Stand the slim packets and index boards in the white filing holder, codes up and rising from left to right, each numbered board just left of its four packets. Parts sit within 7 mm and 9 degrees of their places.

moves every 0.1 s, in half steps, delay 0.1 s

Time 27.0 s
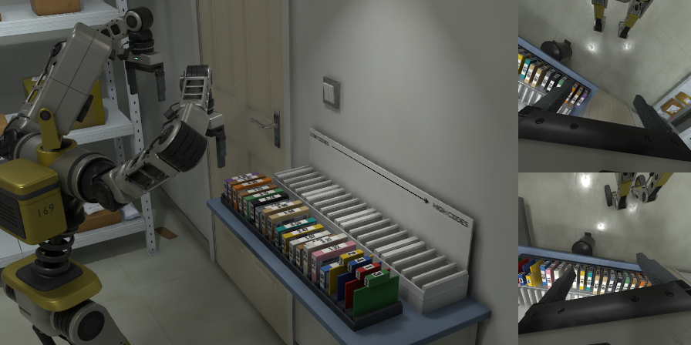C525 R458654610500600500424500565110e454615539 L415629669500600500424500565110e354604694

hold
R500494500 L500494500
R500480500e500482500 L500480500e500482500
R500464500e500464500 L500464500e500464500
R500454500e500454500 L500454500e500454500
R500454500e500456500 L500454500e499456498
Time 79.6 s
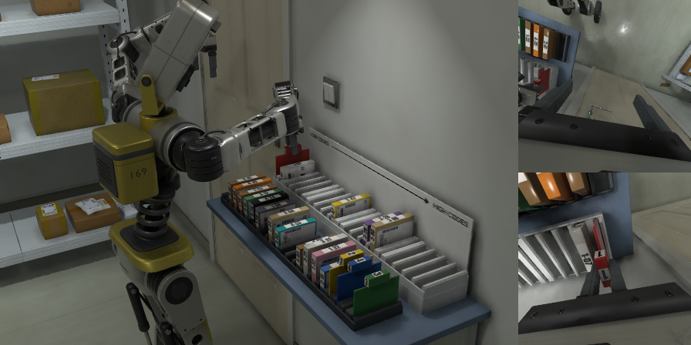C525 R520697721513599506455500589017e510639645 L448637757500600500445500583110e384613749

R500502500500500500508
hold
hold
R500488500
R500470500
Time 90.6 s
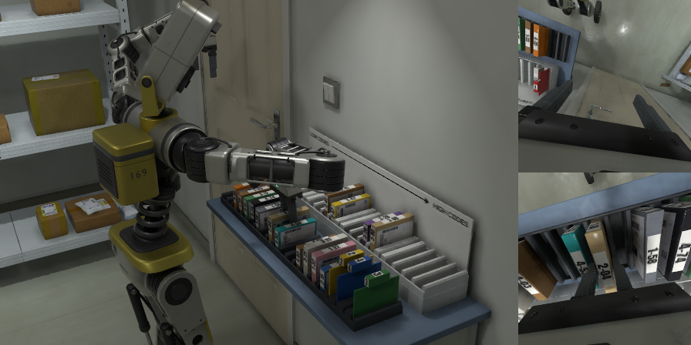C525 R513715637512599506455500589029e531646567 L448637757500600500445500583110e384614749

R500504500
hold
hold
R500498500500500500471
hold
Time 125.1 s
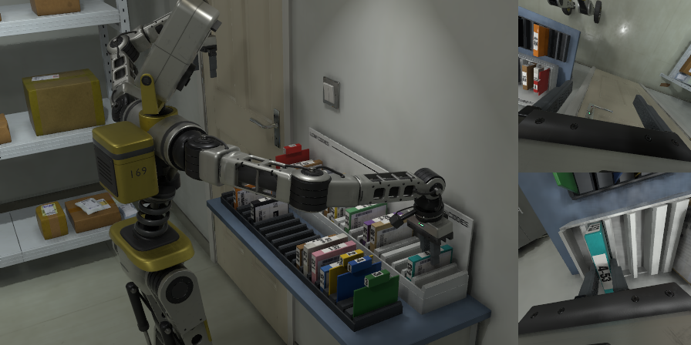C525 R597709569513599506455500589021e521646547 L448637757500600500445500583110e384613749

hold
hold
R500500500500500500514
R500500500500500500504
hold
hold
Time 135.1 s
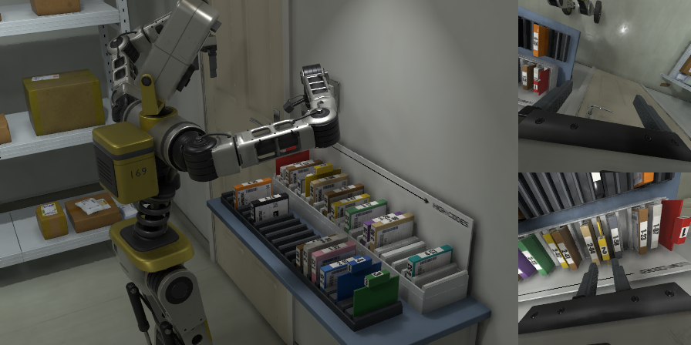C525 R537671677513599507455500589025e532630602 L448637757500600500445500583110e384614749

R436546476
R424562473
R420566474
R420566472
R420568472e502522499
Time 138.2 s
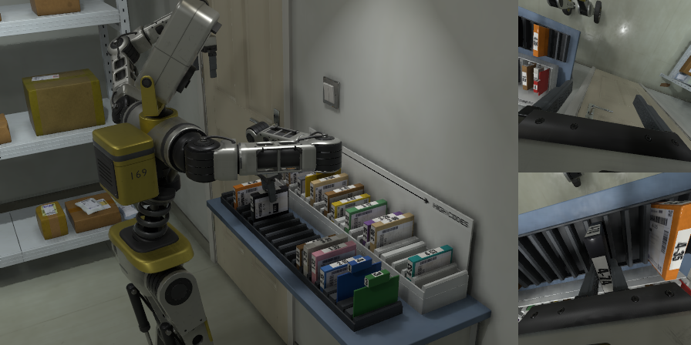C525 R500708663513599507455500589021e534647600 L448637757500600500445500583110e384614749

R500396500
R500418500
R498446501
R501474502
hold
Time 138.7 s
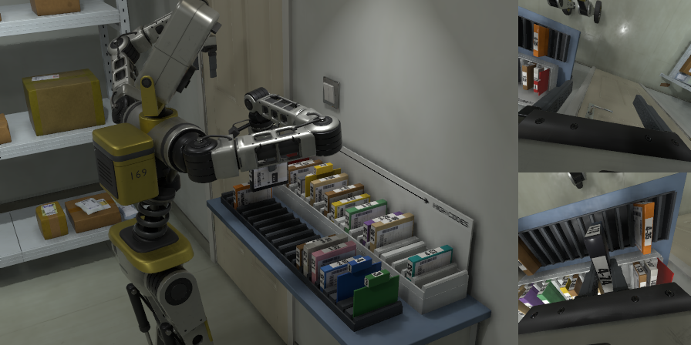C525 R500683663513599507455500589021e533634600 L448637757500600500445500583110e384614749

R500498500
hold
R501500498
R511500489
R524496475
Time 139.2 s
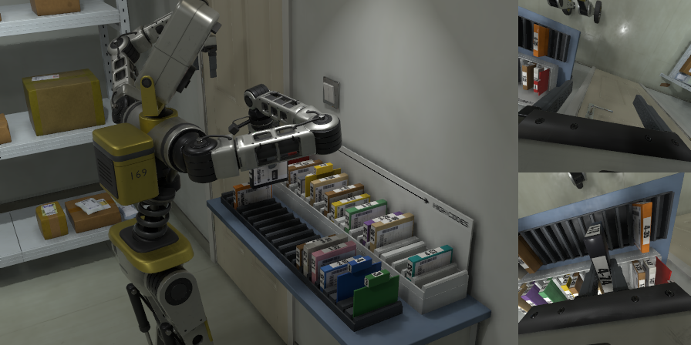C525 R500683663513599507455500589021e533634598 L448637757500600500445500583110e384614749

R545490453e504496429
R563486435
R573486424
R574486422
R574486422
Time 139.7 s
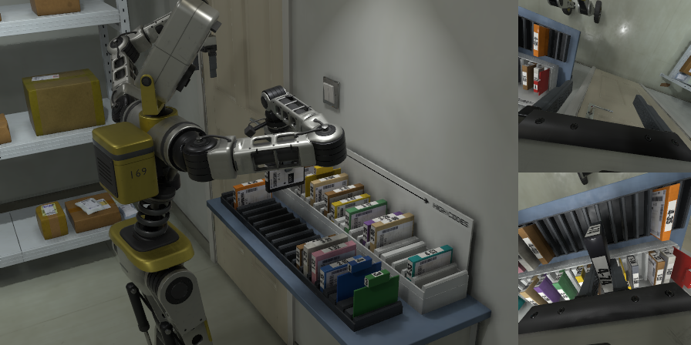C525 R516680647513599507455499589021e532636573 L448637757500600500445500583110e384614749

R574486422
R576484422498502501500
R576484422
R574486422
R574486422
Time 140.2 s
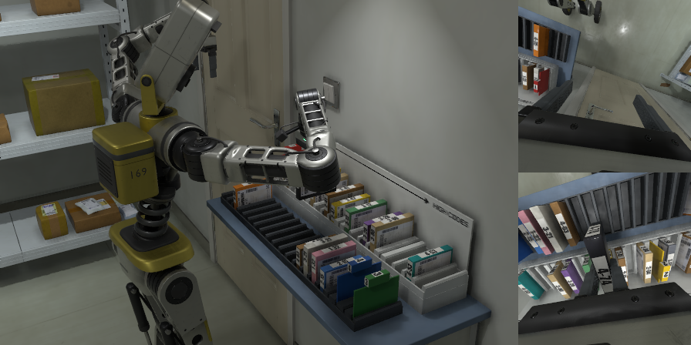C525 R536676626512599506455499590021e523639551 L448637757500600500445500583110e384614749

R574484422
R574484422
R574486422e475500469
R575486424e479494477
R577484423
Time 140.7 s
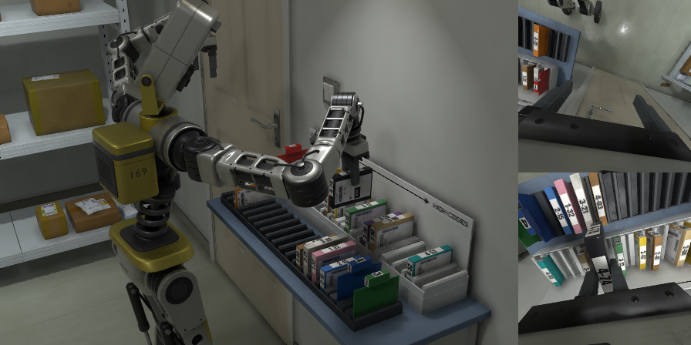C525 R557672605512599506455499590021e516639542 L448637757500600500445500583110e384613749

R577484423
R574486422
R574486422
R574490422
R575496424
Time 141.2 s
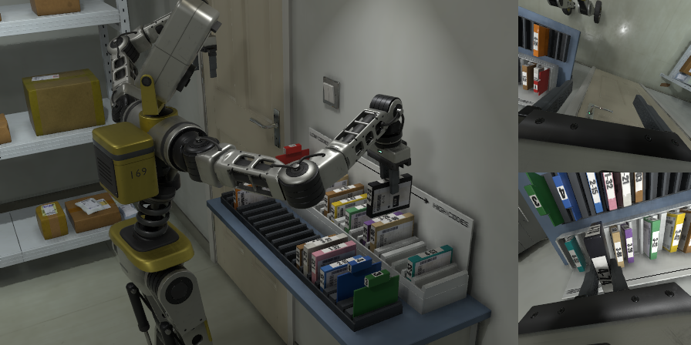C525 R578668584512599507455499590021e517639542 L448637757500600500445500583110e384614749

R575508426
R572522429
R562540440
R551558451
R538578465
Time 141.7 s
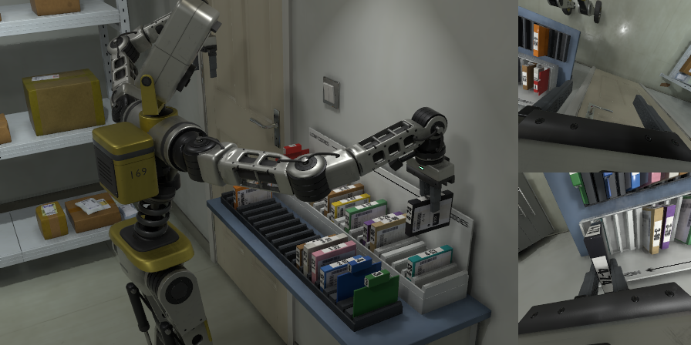C525 R595672567512599507455499590021e521639547 L448637757500600500445500583110e384614749

R527590476
R516596490e500524500
R505594497e497524495
R500580500e499520496
R501564502
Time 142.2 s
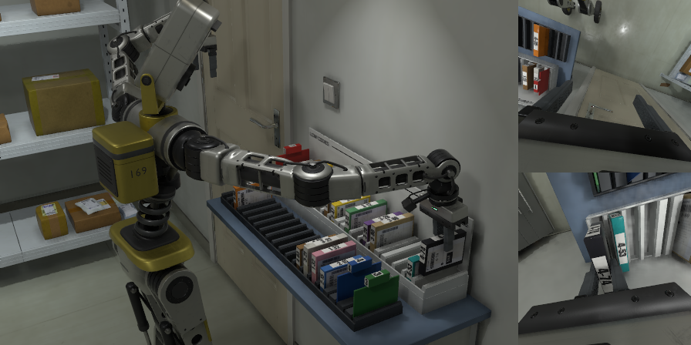C525 R601698561512599506456500590021e522646549 L448637757500600500445500583110e384614749

R501544502
R500526500
R500510500
hold
hold
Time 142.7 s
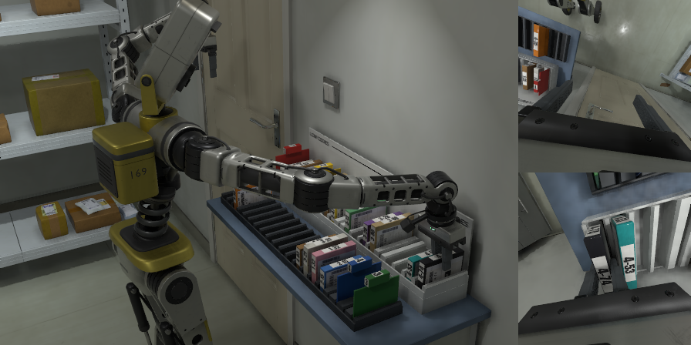C525 R601707561513599506456500590021e522648550 L448637757500600500445500583110e384614749

R500502500500500500514
R500502500500500500504
hold
hold
R501496502
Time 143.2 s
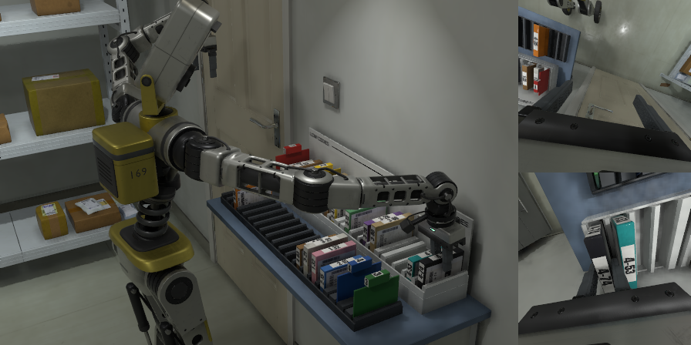C525 R601707561513599506456500590025e522648549 L448637757500600500445500583110e384614749

R501480502
R500460500
R498434499
R495412497
R484410494
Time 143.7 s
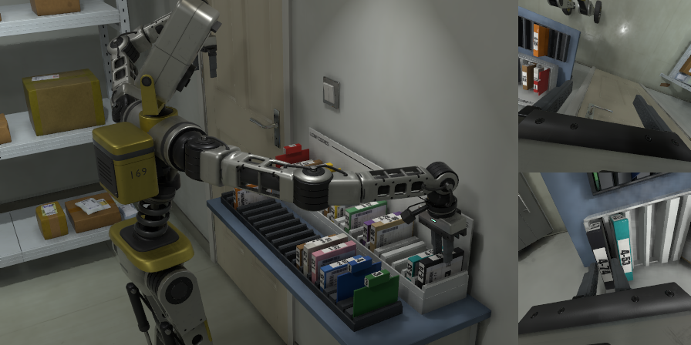C525 R601696561513599506455500590025e522644549 L448637757500600500445500583110e384614749

R470424489
R452458482
R435492474
R419514468
R408522467
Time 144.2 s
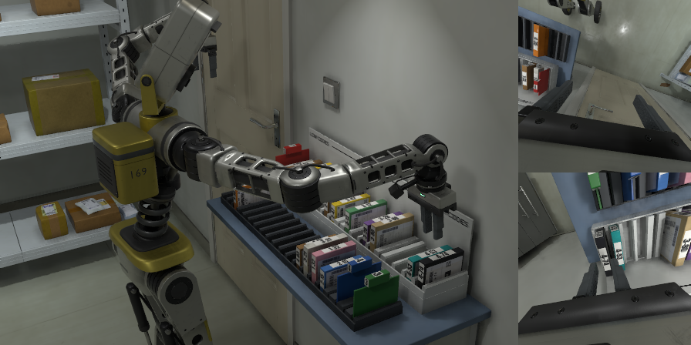C525 R589684556513599506456501590025e510643535 L448637757500600500445500583110e384614749

R404526466
R406528465e412506443
R411532468e413508455 Le502502501
R422536471e422506465
R450538482e449500479
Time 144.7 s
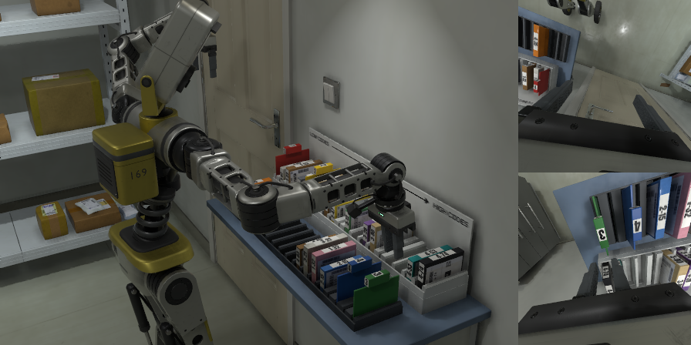C525 R564691547513599506456501590025e487644520 L448636757500600500445500583110e384614749

R477536492e477500490
R493522498e495500497
Re500500500
hold
R500500500
